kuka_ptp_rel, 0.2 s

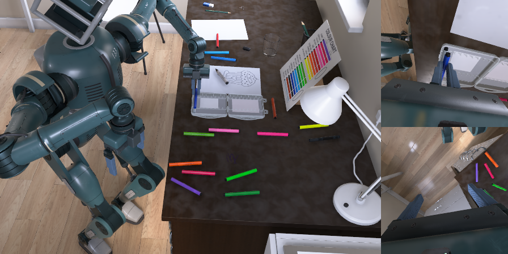R joints 114 51 -88 108 -69 105 -120, 400 -221 1064, -1 -1 -100, 0 100 -1, 110. L joints 80 115 -106 131 87 -58 -46, 233 406 802, 13 -21 -97, 87 50 1, 11. Torso joints 328. Base. Camera 972 -772 1937, -39 60 -70, 83 55 1

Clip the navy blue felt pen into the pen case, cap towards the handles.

R: PTP_REL {A1 0.01, A2 0.05, A3 0.01, A4 0.05, A5 0.01, A6 0.00, A7 0.00}
L: PTP_REL {A1 -0.97, A2 -0.84, A3 -2.02, A4 -0.05, A5 -2.02, A6 2.56, A7 1.02}
L: GRIP(7.3)
